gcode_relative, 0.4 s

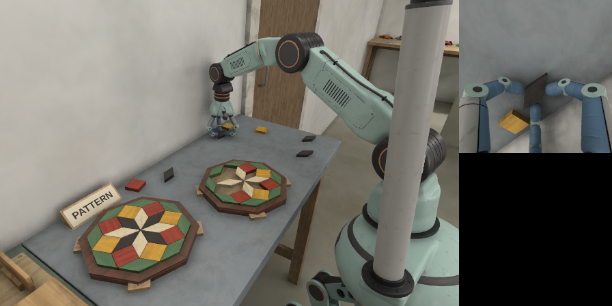R 624 -30 6, 0 0 -100, 89 46 0, 39, tips 0 -29 133, 22 13 132, -23 13 133. Base. Camera -164 699 525, 62 -61 -49, -69 -72 3

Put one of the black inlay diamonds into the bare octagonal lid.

G91 G1 X0.0 Y0.0 Z0.0 A0.0 B0.0 C0.0 S31.9
M100 (thumb) 0.0 -3.3 1.4
M100 (index) -5.2 -2.4 0.1
M100 (middle) 5.9 -3.0 0.1
